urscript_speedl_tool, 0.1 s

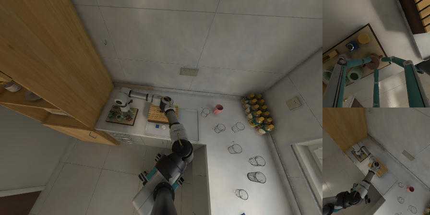R -323 972 487, -3 100 0, 36 1 -93, 38, tips 0 -25 199, 22 12 199, -22 13 200. Base. Head -46 59. Camera 1076, 0 86 51, 100 0 0

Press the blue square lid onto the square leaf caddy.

speedl(in_tool([0.215, 0.087, -0.019, -0.06, -0.05, 0.00]), a=5)
rq_move(200)
set_thumb([0.000, 0.000, 0.000])
set_index([0.000, 0.000, 0.000])
set_middle([0.000, 0.000, 0.000])
set_base([0.000, 0.000, 0.00])
set_head([0.00, 0.00])
